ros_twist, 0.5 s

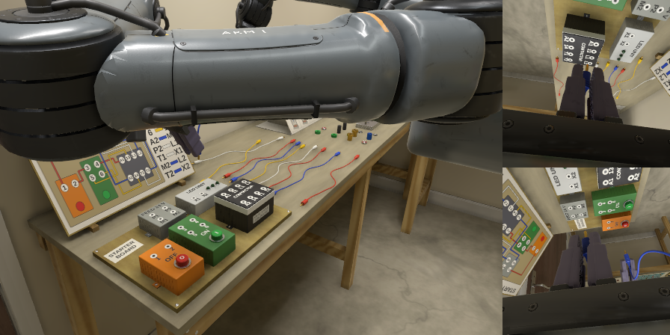R 553 -38 1134, 0 50 -86, -100 -2 -1, 10. L 468 181 1081, 1 -50 -87, 100 0 0, 10. Base. Camera -19 642 1353, 54 -72 -43, -80 -60 0

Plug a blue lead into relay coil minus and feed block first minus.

right_twist: {linear: {x: 0.002, y: 0.000, z: -0.002}, angular: {x: -0.01, y: 0.01, z: -0.02}}
right_gripper: {position: 0.000}
left_twist: {linear: {x: 0.006, y: 0.044, z: 0.003}, angular: {x: -0.01, y: 0.00, z: 0.00}}
left_gripper: {position: 0.000}
cmd_vel: {linear: {x: 0.000, y: 0.000}, angular: {z: 0.000}}
